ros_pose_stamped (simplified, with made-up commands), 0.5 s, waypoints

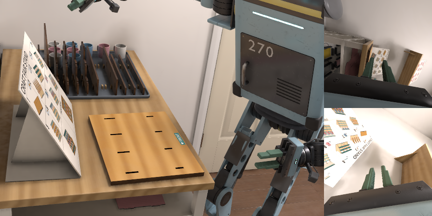R 534 -461 376, 89 44 -9, -23 62 75, 20. L 308 139 51, 90 -43 1, -1 1 100, 24. Base. Camera 1312 583 724, -68 -57 -46, -68 72 12
right_pose: {position: {x: 0.5337, y: -0.4614, z: 0.3762}, orientation: {x: 0.143, y: 0.726, z: 0.410, w: 0.534}}
right_gripper: {position: 0.0195}
left_pose: {position: {x: 0.3080, y: 0.1390, z: 0.0506}, orientation: {x: 0.593, y: 0.376, z: 0.380, w: 0.602}}
left_gripper: {position: 0.0241}
base: {forward: 0.0000, left: 0.0000, turn_left: 0.000}

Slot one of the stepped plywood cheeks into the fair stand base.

right_pose: {position: {x: 0.5437, y: -0.5000, z: 0.3709}, orientation: {x: 0.373, y: 0.629, z: 0.503, w: 0.461}}
